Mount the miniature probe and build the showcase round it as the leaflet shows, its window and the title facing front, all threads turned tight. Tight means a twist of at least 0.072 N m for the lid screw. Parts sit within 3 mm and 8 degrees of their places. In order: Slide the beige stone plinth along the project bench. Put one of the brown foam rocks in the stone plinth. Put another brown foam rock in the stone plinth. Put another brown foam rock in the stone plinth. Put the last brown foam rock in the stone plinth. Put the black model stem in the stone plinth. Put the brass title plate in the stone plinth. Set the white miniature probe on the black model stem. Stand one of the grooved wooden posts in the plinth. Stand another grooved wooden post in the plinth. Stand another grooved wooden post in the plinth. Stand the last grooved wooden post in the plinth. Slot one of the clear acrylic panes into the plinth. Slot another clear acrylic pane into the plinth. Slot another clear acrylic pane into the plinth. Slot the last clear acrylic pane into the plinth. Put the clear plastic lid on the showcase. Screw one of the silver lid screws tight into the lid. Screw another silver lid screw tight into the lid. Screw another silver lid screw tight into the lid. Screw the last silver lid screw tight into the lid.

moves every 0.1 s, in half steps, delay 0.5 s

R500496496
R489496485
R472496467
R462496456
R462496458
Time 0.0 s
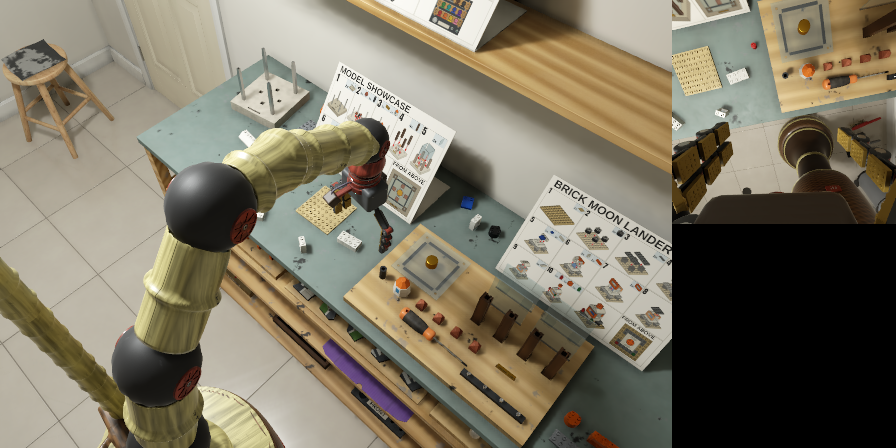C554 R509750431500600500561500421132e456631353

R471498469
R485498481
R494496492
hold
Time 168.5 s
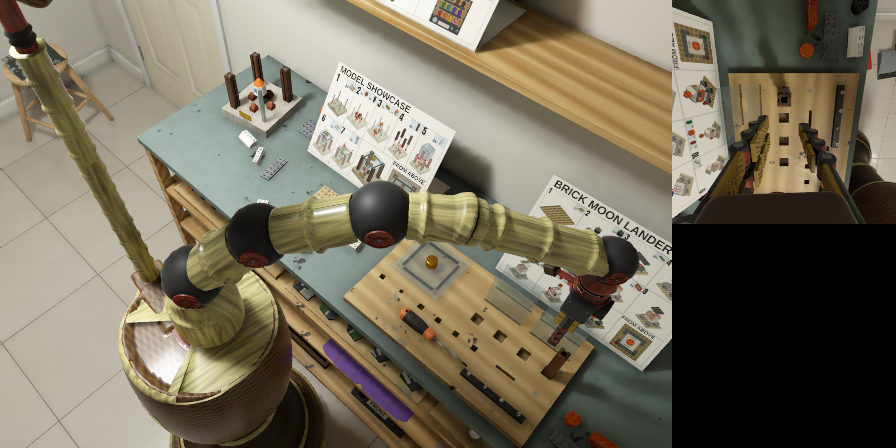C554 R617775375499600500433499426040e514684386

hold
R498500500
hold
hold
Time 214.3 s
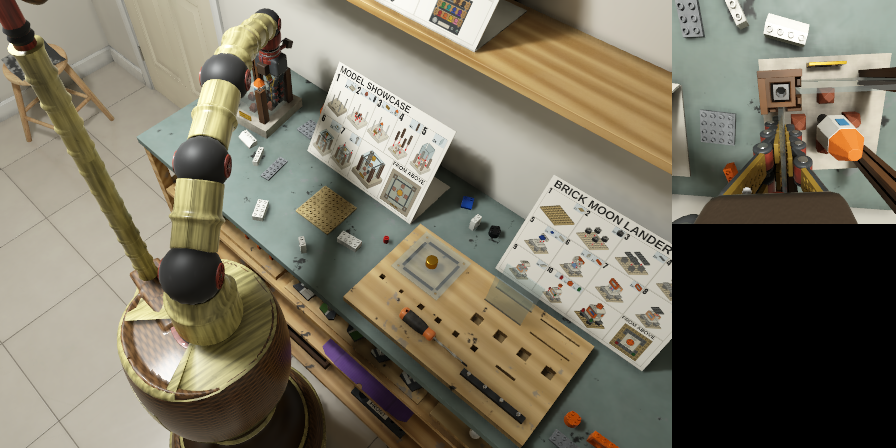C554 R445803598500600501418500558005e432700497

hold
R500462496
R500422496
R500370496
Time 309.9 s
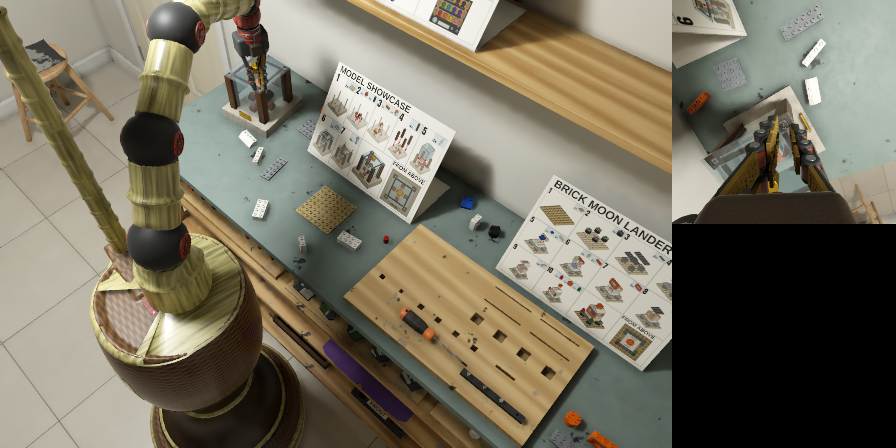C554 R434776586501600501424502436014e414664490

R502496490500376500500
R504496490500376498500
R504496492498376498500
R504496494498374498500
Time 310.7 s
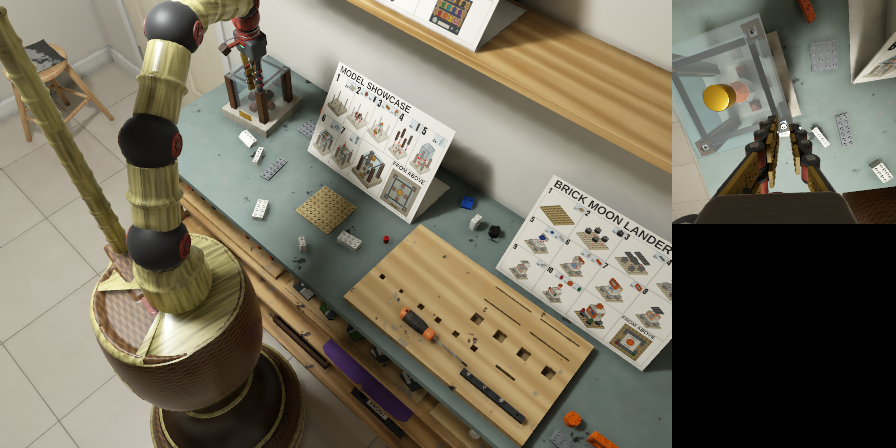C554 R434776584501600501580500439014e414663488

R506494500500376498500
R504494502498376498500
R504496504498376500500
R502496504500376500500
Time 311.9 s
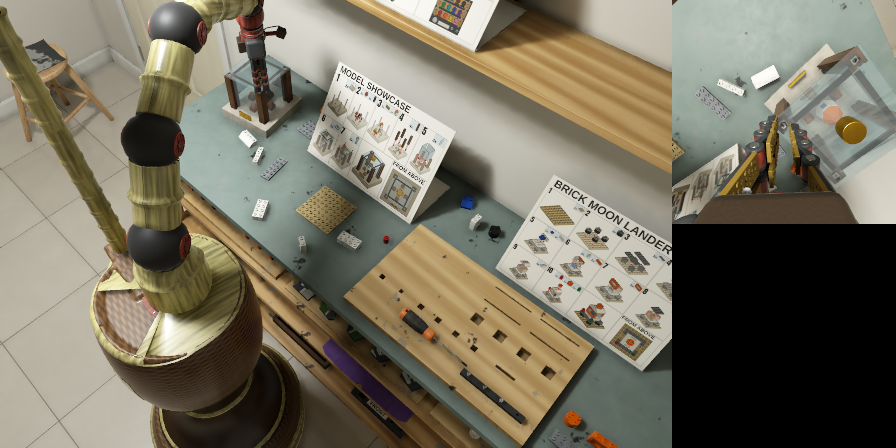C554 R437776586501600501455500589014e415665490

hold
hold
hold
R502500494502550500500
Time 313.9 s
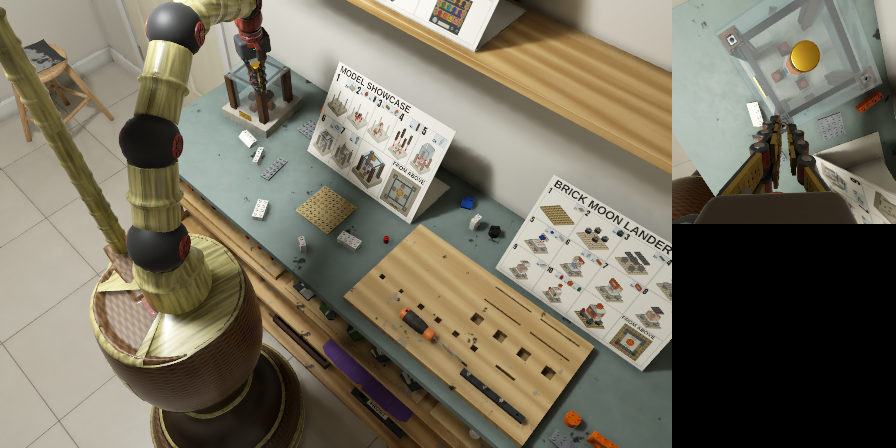C554 R436777583501600501597498525007e414663489

R496502504502626500500
R498502504504626500500
R500502504504628500500
R502502504502628500500
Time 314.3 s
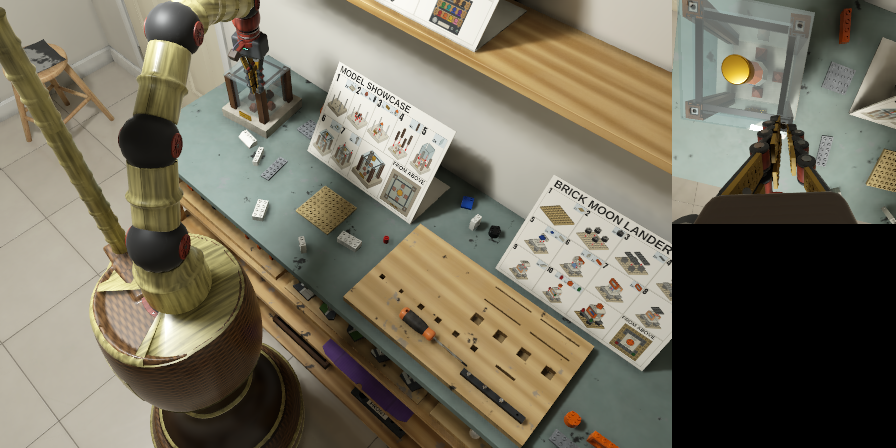C554 R434777583501600500580499440007e414664489

R504502504502626500500
R504502502502626500500
R506502500502628500500
R506502500502628500500
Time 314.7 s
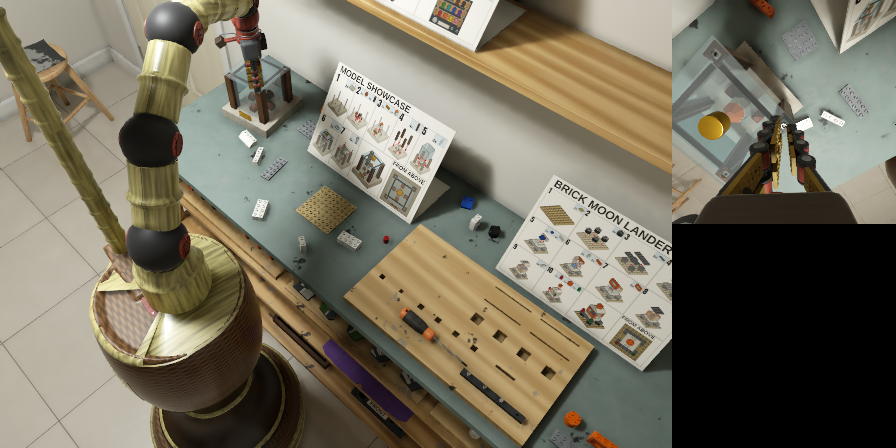C554 R434777585501600500503500400007e414664490

R506502498502618498510
R504502498502578498507
hold
R500502498
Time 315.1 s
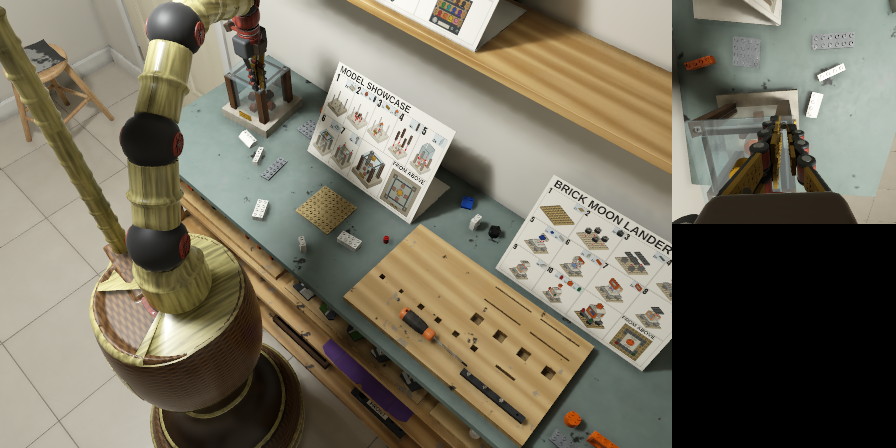C554 R434777586500600500424501435007e414665491

hold
hold
R498502498500502500500
hold
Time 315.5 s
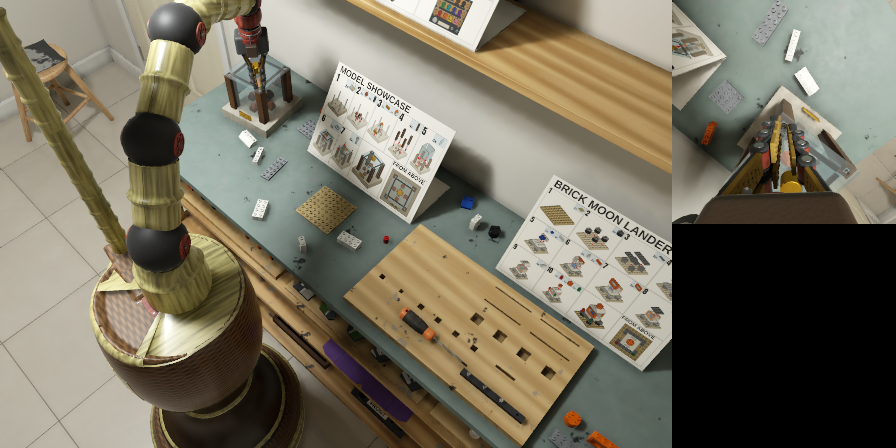C554 R435777586501600501400501496007e415665491

hold
R496498498502452500500
R492494498500402500500
R492494494500378498500
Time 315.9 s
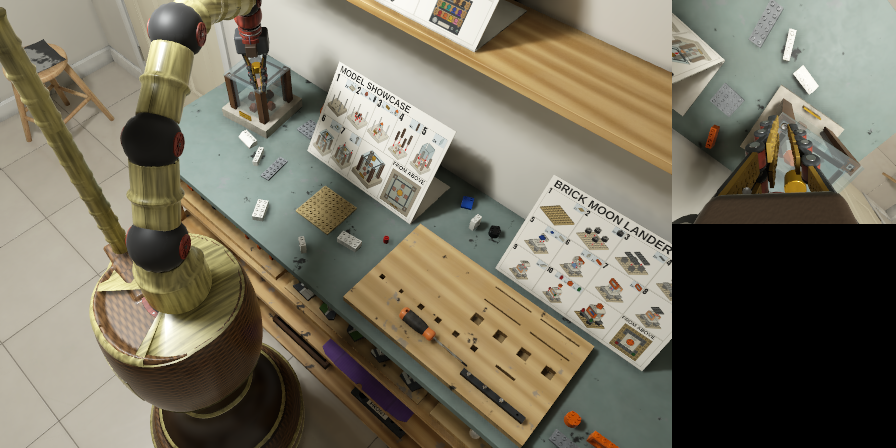C554 R435777586501600501400501497014e415665491

R494496492500376498485
R495500488500376500500
R496502490498384500500
R498502492500424500500
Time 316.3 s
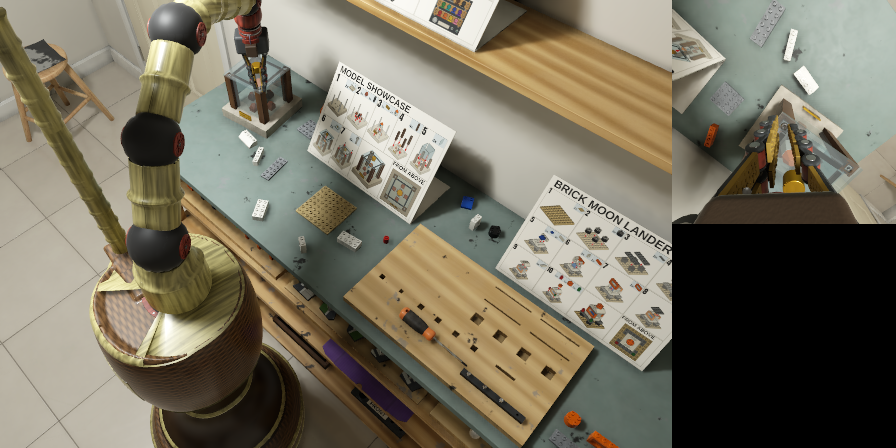C554 R435776587501600501403501475014e414665491

R500502496500470500500
hold
hold
hold
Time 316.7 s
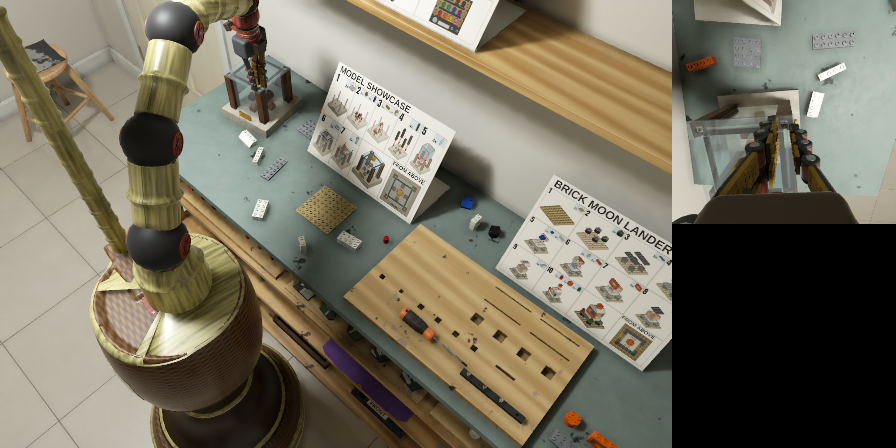C554 R434776586501600501458501409015e414664490

hold
R502502500500550500500
R504502502502600500500
R504502502502624500500
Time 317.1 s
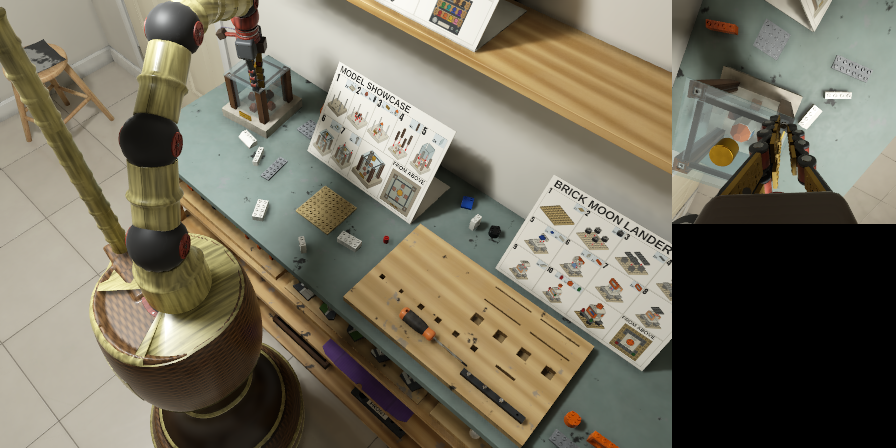C554 R434777585501600501480501402008e414664490

R504502502502628500500
R504502500502628500500
R504502500502620500500
R504502498502578500500
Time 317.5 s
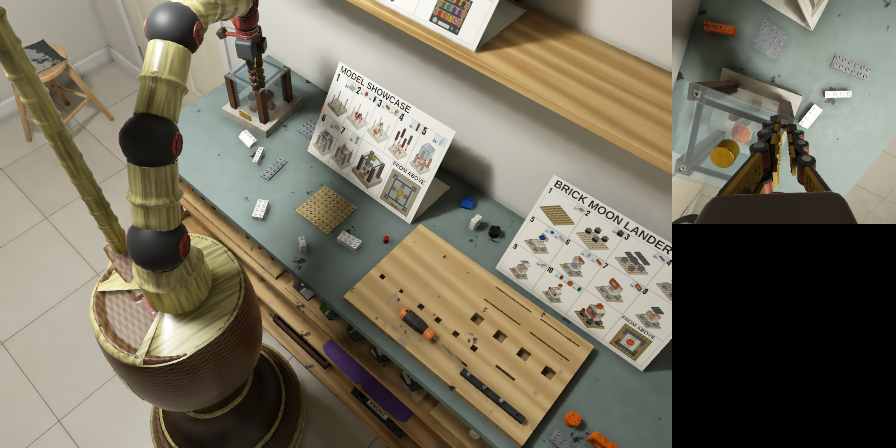C554 R434777586501600500459501409007e414665490

R500502498502532500500
hold
hold
R498502498500502500510
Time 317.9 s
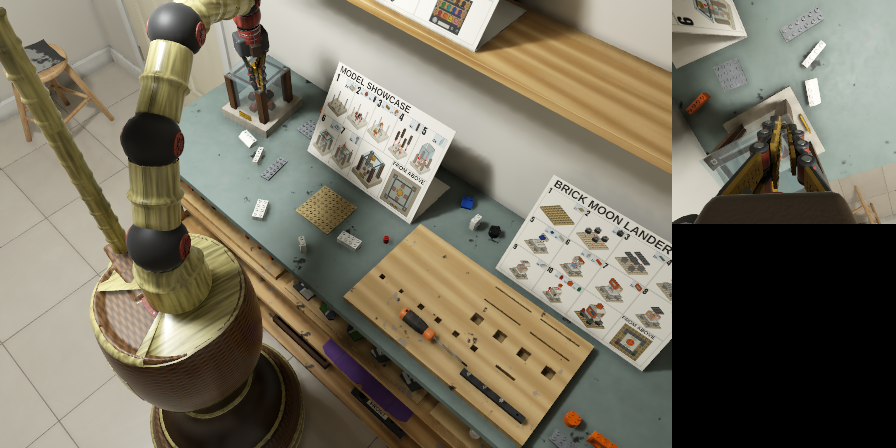C554 R435777586501600500403501474008e415665491

R498502498500502500507
Re500516504
hold
hold
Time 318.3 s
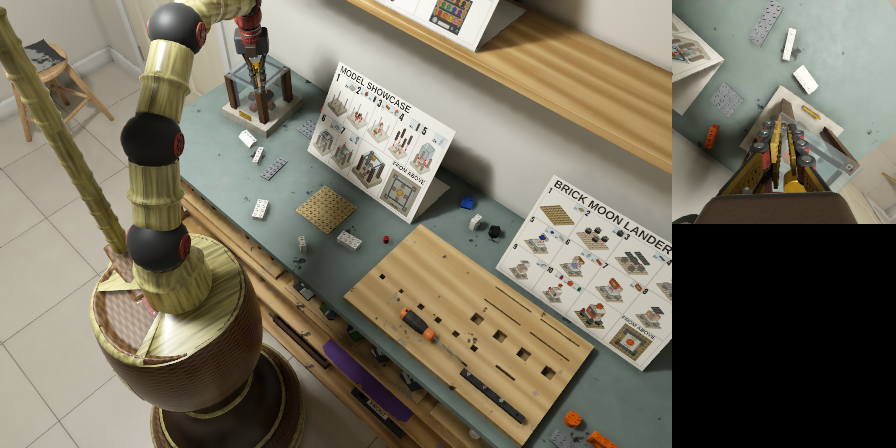C554 R435777586501600501400501496007e415665491

hold
R500502498
hold
hold
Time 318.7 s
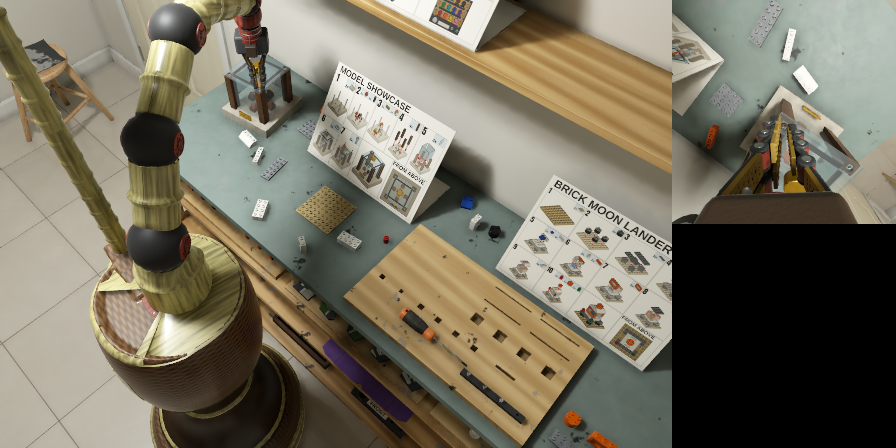C554 R435777586501600501400501497009e415666491

R500488498502502500505
R502472492502500500500
R517450471500490500500
R535440442500476500500
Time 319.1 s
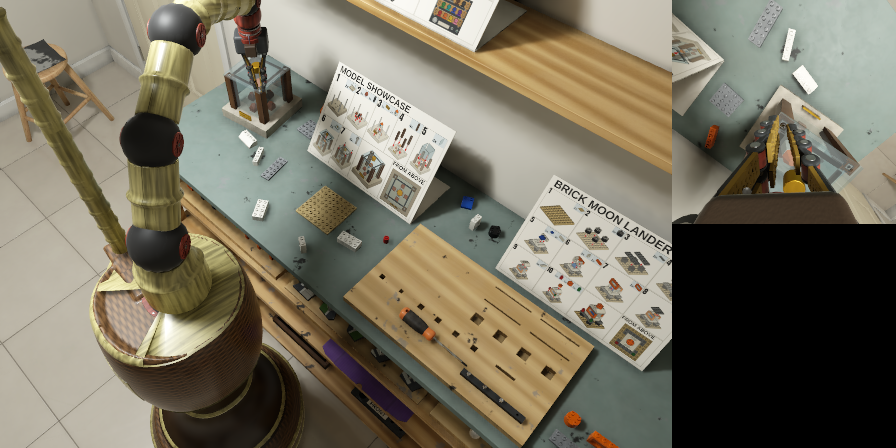C554 R435777586501600500400501497013e415666491

R556450413502466500500
R567472393500460500500
R573488385498456500500
R575496387498454500500
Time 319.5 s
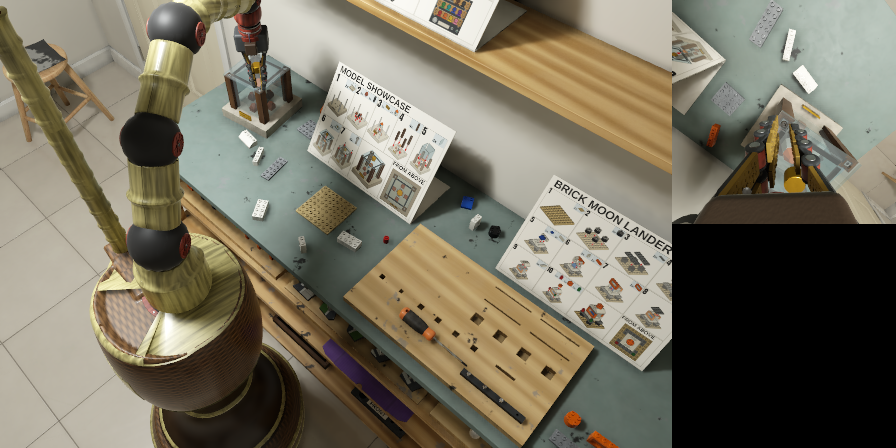C554 R436772585501600500400501494015e415663488

R575500385498452500500
R573500385498450500500
R573502385498448498500
R576504383498448498500
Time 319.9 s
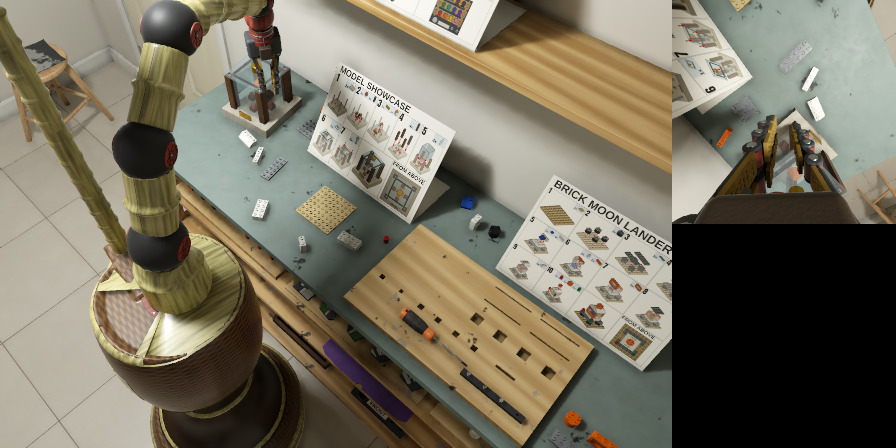C554 R450766564501600502406501467019e418653472

R576506383498446498500
R575506385498444500500
R575508385498442500500
R575510385498442498500
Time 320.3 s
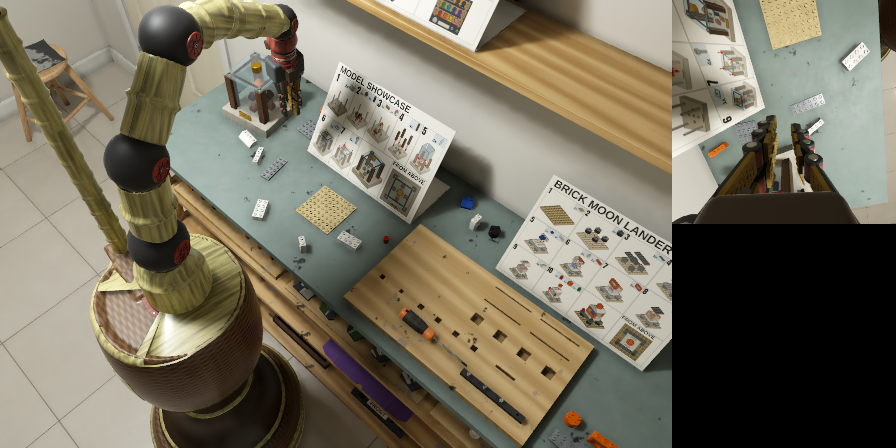C554 R465767541500600502424501436019e421647458

R575510385498442498500
R575508385498442498500
R575510385498440498500
R575512385498440498500
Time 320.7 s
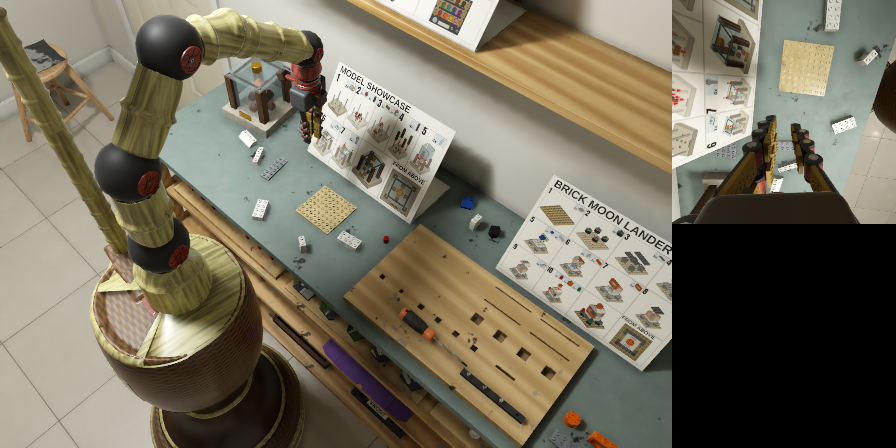C554 R480769517499600502455501411019e424644446

R575512385498440498500
R575512385498438498500
R575512385498438498500
R577512385498438498500
